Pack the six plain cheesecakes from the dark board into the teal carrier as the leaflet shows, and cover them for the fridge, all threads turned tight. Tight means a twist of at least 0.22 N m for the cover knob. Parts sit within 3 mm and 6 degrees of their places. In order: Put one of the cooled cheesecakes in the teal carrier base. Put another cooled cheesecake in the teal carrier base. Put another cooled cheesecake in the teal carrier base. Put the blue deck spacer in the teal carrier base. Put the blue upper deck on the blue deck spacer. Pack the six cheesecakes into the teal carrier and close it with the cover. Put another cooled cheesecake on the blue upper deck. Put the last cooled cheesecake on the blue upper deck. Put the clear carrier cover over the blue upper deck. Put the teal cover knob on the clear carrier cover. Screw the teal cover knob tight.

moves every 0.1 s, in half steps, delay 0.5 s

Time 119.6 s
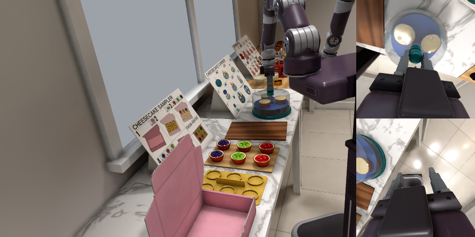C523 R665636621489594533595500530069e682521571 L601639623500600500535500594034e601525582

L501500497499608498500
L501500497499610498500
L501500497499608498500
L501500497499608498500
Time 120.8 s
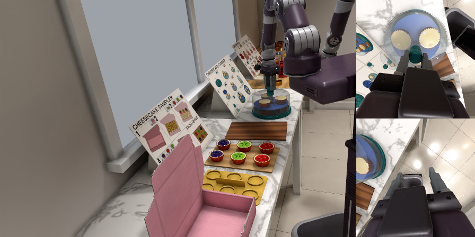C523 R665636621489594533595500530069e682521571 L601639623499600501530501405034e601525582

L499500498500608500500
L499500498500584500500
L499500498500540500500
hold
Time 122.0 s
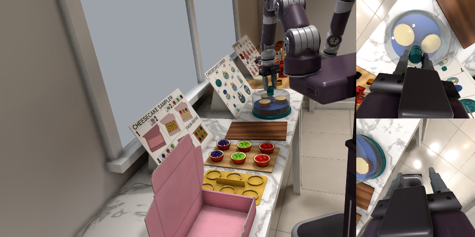C523 R665636621489594533595500530069e682521571 L601639623500600500403500476046e601525582

L499498498500394500500
L499498498498392501500
L501498497498392501500
L501498497499392503500
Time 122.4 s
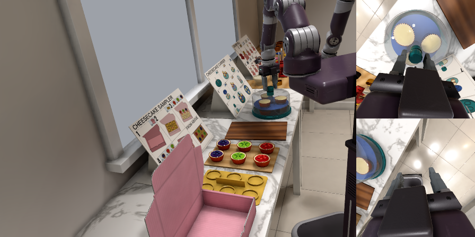C523 R665636621489594533595500530069e682521571 L601639623500600500404500473046e601525582

L501498497499392503500
L502498499500392500500
L502500499500392500500
L499500498498392501500
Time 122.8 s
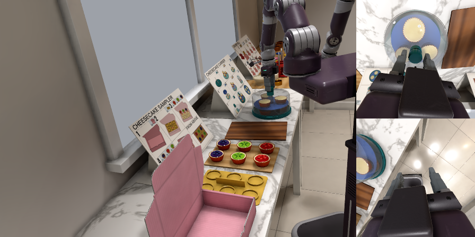C523 R665636621489594533595500530069e682521571 L601639623500600500447500415046e601525582

L499498498498392501500
L499498498501392502500
L501498497501392502500
L501498497500392500500
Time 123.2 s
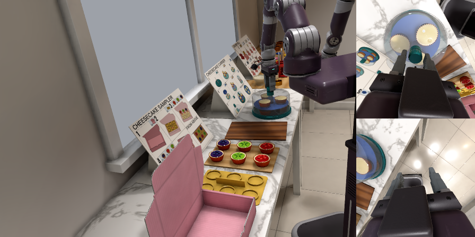C523 R665636621489594533595500530069e682521571 L601639623500600500526500404046e601525582

L501498497500392500500
L501498497500390500500
L501498497498390501500
L499500498498392501500
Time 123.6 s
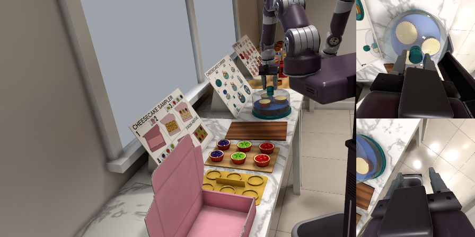C523 R665636621489594533595500530069e682521571 L601639623500600500584500445046e601526582

L499500498500394500500
L501498497500392500500
L501498497501392502500
L501498497501392502500
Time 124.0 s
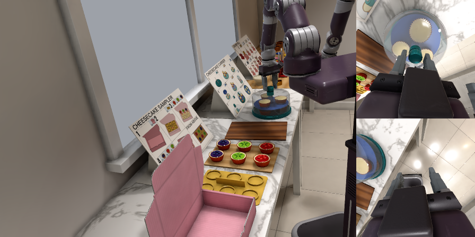C523 R665636621489594533595500530069e682521571 L601639623500600500594500535046e601525582

L501498497500392500500
L499498498500392500500
L499498498498392501500
L501498497498392501500
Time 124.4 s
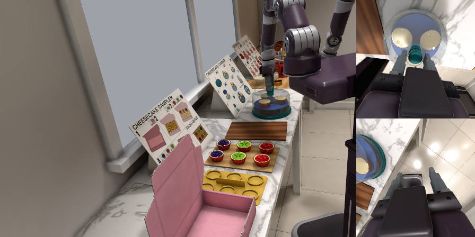C523 R665636621489594533595500530069e682521571 L601639623500600500538500593046e601526582

L502498499501392502500
L500498500501400502500
L501498497500438500500
hold
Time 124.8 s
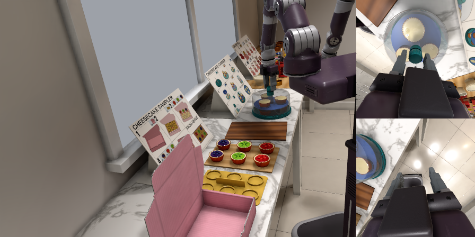C523 R665636621489594533595500530069e682521571 L601639623500600500458500591046e601525582

hold
L499500498500500500474
hold
hold
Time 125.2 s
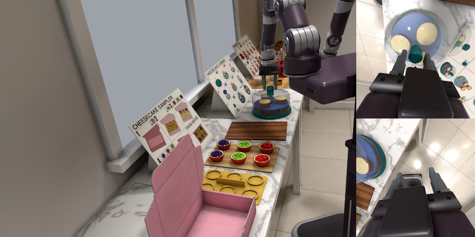C523 R665636621489594533595500530069e682521571 L601639623500600500405500532046e601526582

hold
L499498498500508500500
L499498498500546500500
L499498498500588500500
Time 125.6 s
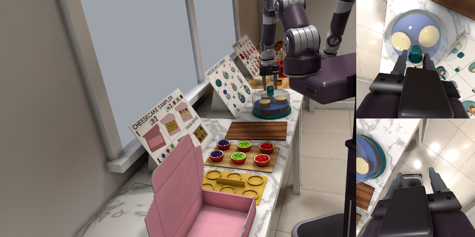C523 R665636621489594533595500530069e682521571 L601639623500600500403500523044e601526582

L499498498502606499500
L499498498502608499500
L499498498502608499500
L499498498502608499500
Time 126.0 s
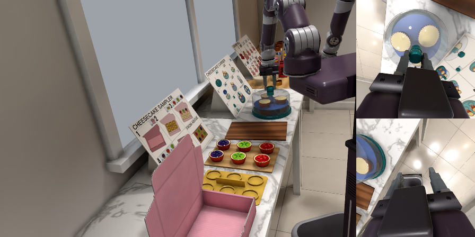C523 R665636621489594533595500530069e682521571 L601639623500600500405500530034e601526582

L499498498502608499500
L499498498501608497500
L499498498501608497500
L499498498501608497500
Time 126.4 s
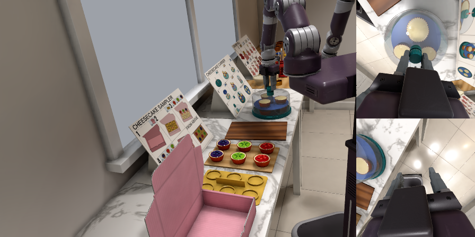C523 R665636621489594533595500530069e682521571 L601639623500600500454500589034e601526582

L499498498501608497500
L499498498501608497500
L499498498501608497500
L499498498501608497500
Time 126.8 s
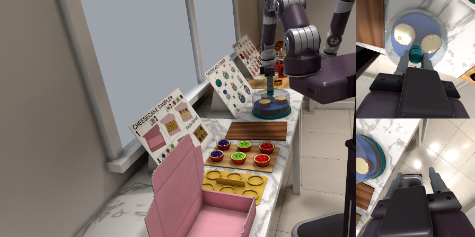C523 R665636621489594533595500530069e682521571 L601639623500600500535500594034e601526582

L501498497501608497500
L501498497501608497500
L501498497500608496500
L501498497500608496500
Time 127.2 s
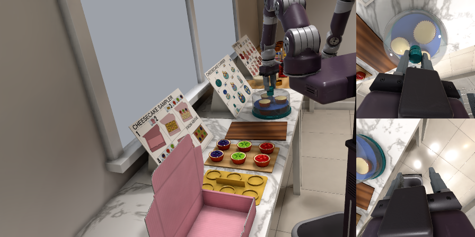C523 R665636621489594533595500530069e682521571 L601639623499600500592501538034e601526582

L501498497500608496500
L501498497498608497500
L501498497498608497500
L501498497498608497500
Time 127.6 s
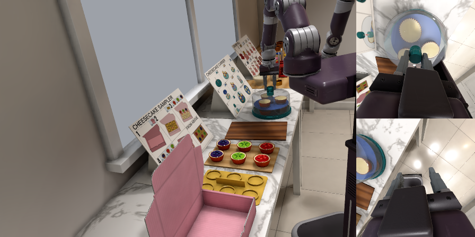C523 R665636621489594533595500530069e682521571 L601639623499600500591501458034e601526582

L501498497499608498500
L501500497499610498500
L501500497497608499500
L501500497499608498500
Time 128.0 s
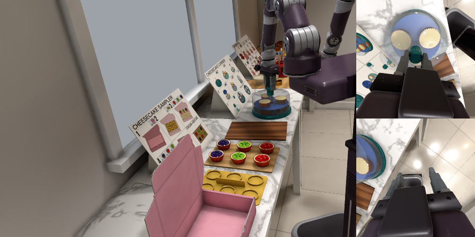C523 R665636621489594533595500530069e682521571 L601639623499600501531501405034e601526582

L501500497499608498500
L501500497500602500500
L501498497500562500500
L501498497500522500500
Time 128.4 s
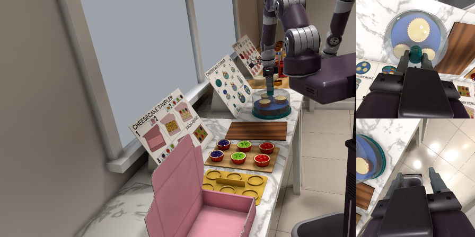C523 R665636621489594533595500530069e682521571 L601639623500600501450500413034e601526582

hold
hold
L501498497500498500512
hold
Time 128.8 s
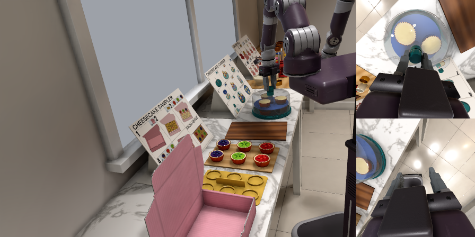C523 R665636621489594533595500530069e682521571 L601639623500600500404500471034e601526582

hold
hold
L500498500500494500500
L499500498500454500500
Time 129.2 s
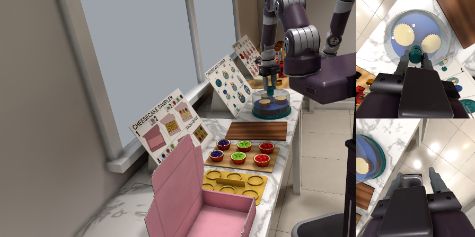C523 R665636621489594533595500530069e682521571 L601639623500600500403500475034e601526582

L499500498500414500500
L499498498498396501500
L501498497498392501500
L502498499501390502500
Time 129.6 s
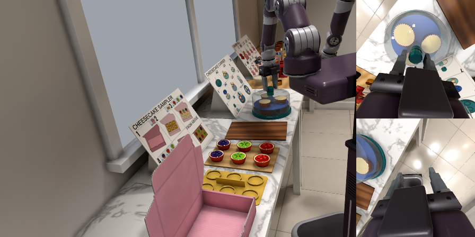C523 R665636621489594533595500530069e682521571 L601639623500600500404500474046e601526582

L500498500501392502500
L499498498500392500500
L501498497498392501500
L501498497498392501500
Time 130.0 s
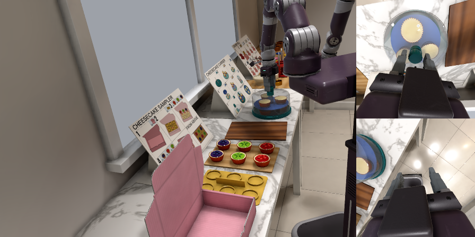C523 R665636621489594533595500530069e682521571 L601639623500600499438500421046e601526582

L501498497500392500500
L499498498500392500500
L499498498498392501500
L501498497498392501500
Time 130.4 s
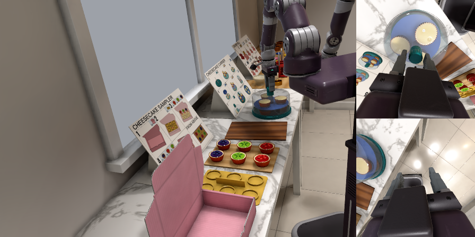C523 R665636621489594533595500530069e682521571 L601639623500600500517500401046e601526582

L502498499501392502500
L499498498501392502500
L501498497500392500500
L501498497500390500500
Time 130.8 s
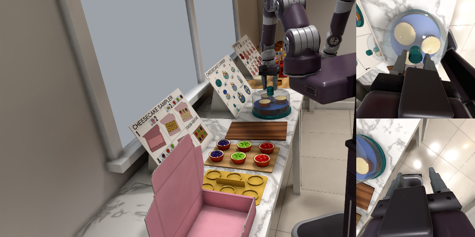C523 R665636621489594533595500530069e682521571 L601639623500600500584500445046e601526582

L499498498500392500500
L499498498500392500500
L501500497498392501500
L501500497498392501500
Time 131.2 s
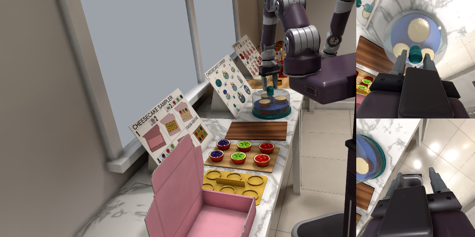C523 R665636621489594533595500530069e682521571 L601639623500600500597500525046e601526582

L502498499501392502500
L500498500501392502500
L499498498500392500500
L501498497500390500500
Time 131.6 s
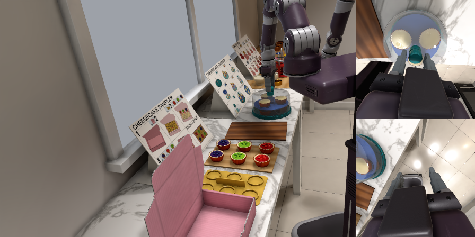C523 R665636621489594533595500530069e682521571 L601639623500600500547500588046e601526582

L501498497501390502500
L499498498501392502500
L501498497500400500500
L501498497500438500500
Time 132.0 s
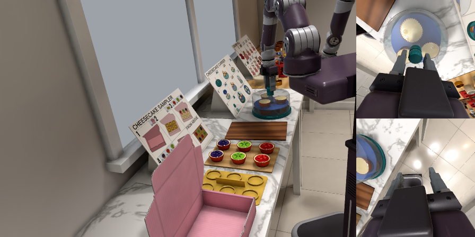C523 R665636621489594533595500530069e682521571 L601639623500600500477500597046e601526582

hold
hold
L501498497500500500474
hold
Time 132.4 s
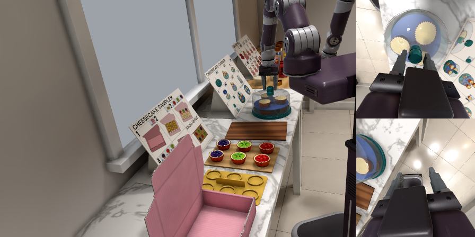C523 R665636621489594533595500530069e682521571 L601639623500600500408500540046e601526582

hold
hold
L500498500500508500500
L500498500500548500500
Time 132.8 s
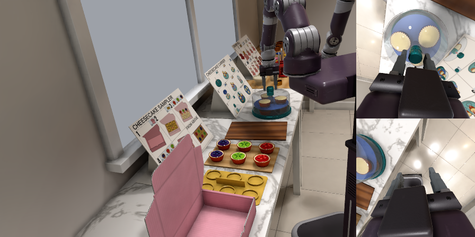C523 R665636621489594533595500530069e682521571 L601639623500600500403500523046e601526582

L500498500500588500500
L500498500500604500500
L500498500500608500500
L502498499502608499500
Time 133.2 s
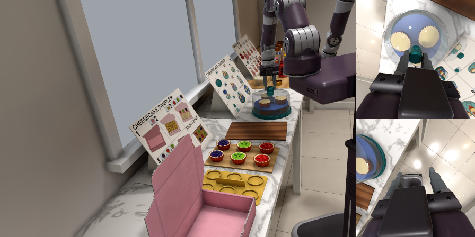C523 R665636621489594533595500530069e682521571 L601639623500600500403500523035e601526582

L502498499501608497500
L502498499501608497500
L501498497501608497500
L501498497499608498500
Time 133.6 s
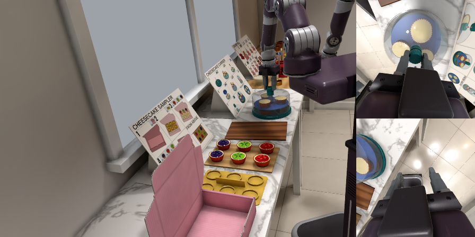C523 R665636621489594533595500530069e682521571 L601639623500600500437500577035e601526582

L501498497500608500500
L501498497501608497500
L501498497501608497500
L501498497502608499500
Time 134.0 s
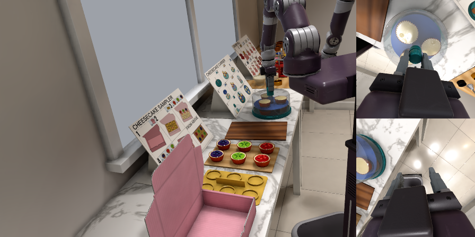C523 R665636621489594533595500530069e682521571 L601639623500600500514500599035e601526582

L501498497501608497500
L501498497501608497500
L501498497501608497500
L501498497501608497500
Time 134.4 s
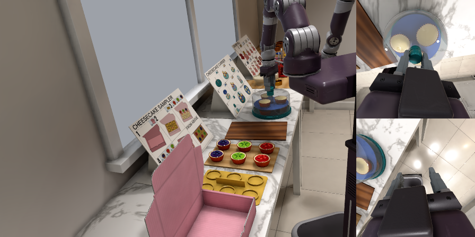C523 R665636621489594533595500530069e682521571 L601639623500600500582500557035e601526582

L501498497501608497500
L501498497499608498500
L501498497499608498500
L499498498498608497500
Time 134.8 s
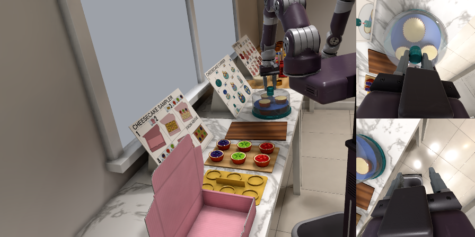C523 R665636621489594533595500530069e682521571 L601639623499600500598501478035e601526582

L499498498498610497500
L499498498499610498500
L499498498499608498500
L499498498500608500500
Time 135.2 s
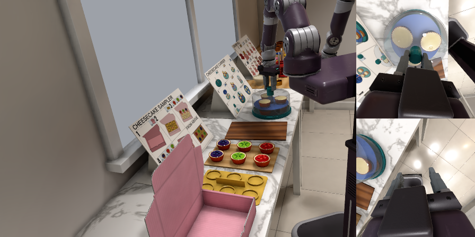C523 R665636621489594533595500530069e682521571 L601639623499600501550501413035e601526581

L499498498500608500500
L499498498500608500500
L499498498500600500500
L499498498500562500500
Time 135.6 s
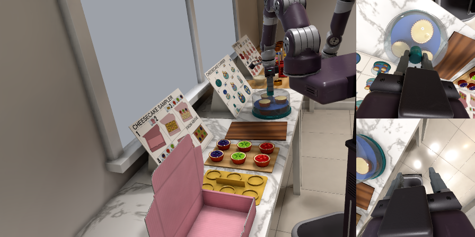C523 R665636621489594533595500530069e682521571 L601639623500600500469500405035e601527581

L499498498500522500500
hold
hold
L500498500500500500511
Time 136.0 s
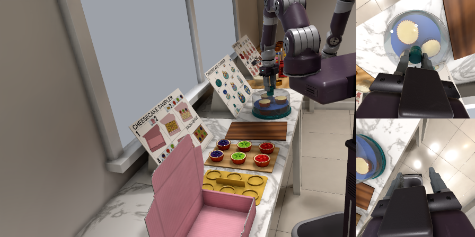C523 R665636621489594533595500530069e682521571 L601639623500600500414500449035e601527581

hold
hold
L501500497
L501500497500492500500
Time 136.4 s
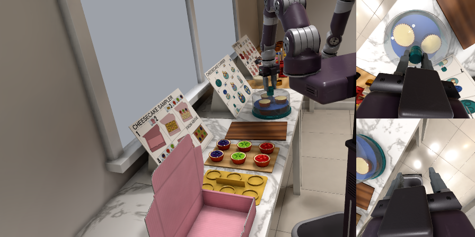C523 R665636621489594533595500530069e682521571 L601640623499600500403499475035e601527581

L500498496500458500500
L501498497500422500500
L501498497500406500500
L499498498500402500500
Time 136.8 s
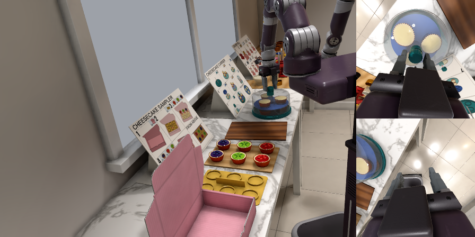C523 R665636621489594533595500530069e682521571 L601640623499600500403499475046e601527582

L499498498500402500500
L501498497498402501500
L501498497499402503500
L500498500499402503500
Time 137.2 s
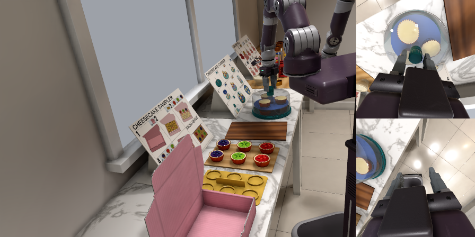C523 R665636621489594533595500530069e682521571 L601640623500600500421500439046e601527582

L501498497500402500500
L501498497500402500500
L499498498500402500500
L499498498498404501500
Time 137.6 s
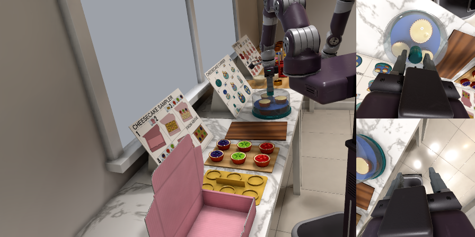C523 R665636621489594533595500530069e682521571 L601640623500600500484500401046e601527581

L501498497498404501500
L502498499500402500500
L501498497501402502500
L499498498498402501500
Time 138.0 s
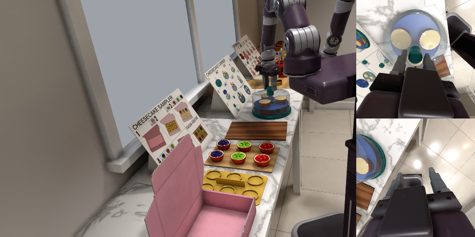C523 R665636621489594533595500530069e682521571 L601639623500600500556500417046e601527581

L499498498500402500500
L499498498500408500500
L501498497500444500500
hold
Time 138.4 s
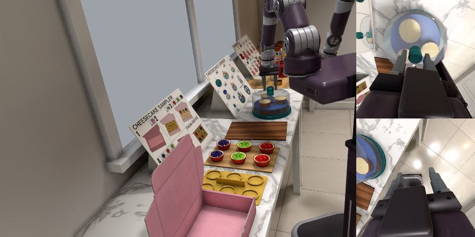C523 R665636621489594533595500530069e682521571 L601639623500600500597500477046e601527581

hold
L501498497500500500474
hold
hold
